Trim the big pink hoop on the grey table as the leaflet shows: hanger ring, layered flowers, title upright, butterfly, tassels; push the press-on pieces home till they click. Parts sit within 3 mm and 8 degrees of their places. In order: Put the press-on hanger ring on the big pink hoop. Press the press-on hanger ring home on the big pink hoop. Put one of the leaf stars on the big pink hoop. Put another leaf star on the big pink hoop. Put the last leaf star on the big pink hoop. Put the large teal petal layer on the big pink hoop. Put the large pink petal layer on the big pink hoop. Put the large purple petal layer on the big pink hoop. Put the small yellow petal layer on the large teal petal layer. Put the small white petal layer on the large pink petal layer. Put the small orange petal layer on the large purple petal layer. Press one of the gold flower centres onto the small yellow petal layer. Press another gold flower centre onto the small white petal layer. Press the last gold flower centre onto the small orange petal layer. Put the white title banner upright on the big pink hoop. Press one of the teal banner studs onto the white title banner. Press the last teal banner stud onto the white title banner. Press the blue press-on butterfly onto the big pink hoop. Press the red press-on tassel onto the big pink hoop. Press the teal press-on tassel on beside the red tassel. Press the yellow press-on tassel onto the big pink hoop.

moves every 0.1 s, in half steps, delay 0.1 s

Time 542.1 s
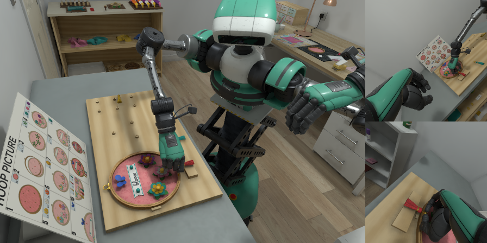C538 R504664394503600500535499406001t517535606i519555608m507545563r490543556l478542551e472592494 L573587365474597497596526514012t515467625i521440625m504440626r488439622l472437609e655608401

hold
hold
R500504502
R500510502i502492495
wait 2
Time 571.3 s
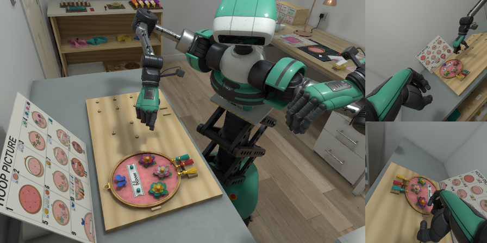C538 R480641425501600499494499400025t517519607i517575607m506544574r490540566l478539560e462583531 L574587366474597497596526514012t515467625i521440625m504440626r488439622l472437609e655608401

R484490523502512500500
R493496513
R497498503502502500500
R500500500
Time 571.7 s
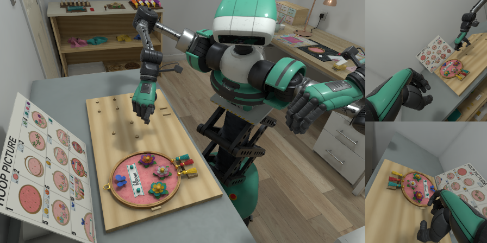C538 R477640430500600500487500401025t517519607i517575607m506544574r490540566l478539560e462583537 L574587365474597497596526514012t515467625i521440625m504440626r488439622l472437609e655608401

hold
hold
hold
hold
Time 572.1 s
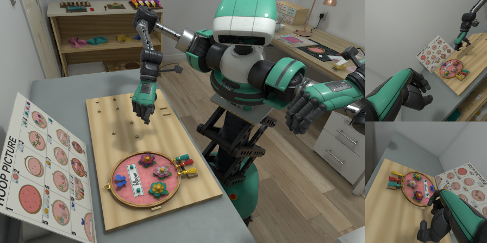C538 R477640430500600500487500401025t517519607i517575607m506544574r490540566l478539560e462582537 L574587365474597497596526514012t515467625i521440625m504440626r488439622l472437609e655608401

hold
hold
hold
hold
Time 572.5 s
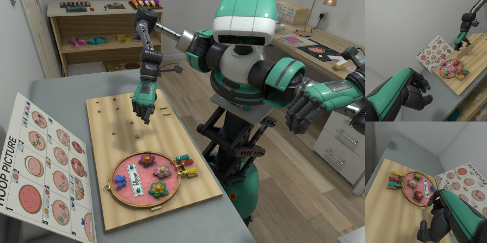C538 R477640430500600500487500401025t517519607i517575607m506544574r490540566l478539560e462582537 L574587365474597497596526514012t515467625i521440625m504440626r488439622l472437609e655608401

done
